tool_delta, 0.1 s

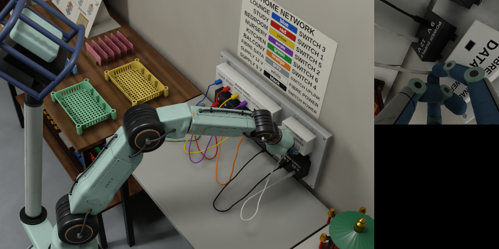R 346 1235 1146, 50 79 35, 65 -61 45, 14, tips 0 28 102, 7 -2 140, -9 -1 142. Base. Camera 1465, 0 70 72, 100 -1 0

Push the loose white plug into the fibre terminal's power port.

R500500499500500500494t500500500i504503502m494504501 B500500500
